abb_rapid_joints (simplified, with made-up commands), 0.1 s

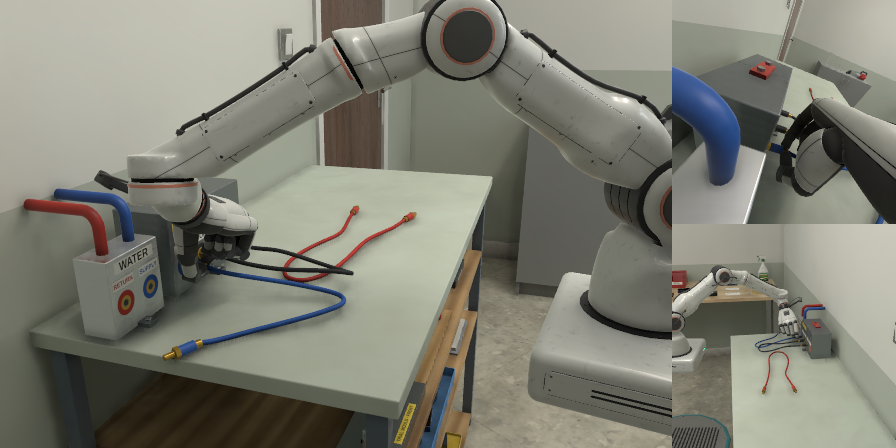R joints -30 48 72 -78 94 113, 731 167 40, 29 -16 -95, 3 -98 17, 0, tips 20 54 154, 26 78 156, 9 64 89, -14 61 79, -31 60 72. Torso joints 490. Base. Camera 82 892 442, 45 -83 -32, -88 -47 -2
MoveAbsJ [-30.3,48.1,71.6,-77.6,94.1,112.7], v10, fine, tool0;
g_MoveTo 0.0;
Set_thumb [19.6,53.9,154.0];
Set_index [26.1,78.2,156.0];
Set_middle [9.2,64.0,89.0];
Set_ring [-14.2,60.8,79.5];
Set_little [-31.1,59.7,72.2];
Set_torso [490.0];
Set_base [0.0,0.0,0.0];

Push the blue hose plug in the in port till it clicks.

MoveAbsJ [-30.0,49.3,69.2,-78.0,94.3,110.7], v100, fine, tool0;
Set_thumb [28.6,81.6,137.1];
Set_index [32.1,50.2,136.9];
Set_middle [9.2,64.1,88.9];
Set_ring [-14.8,60.7,79.9];
Set_little [-30.5,59.7,72.2];
Set_base [0.1,0.0,0.0];
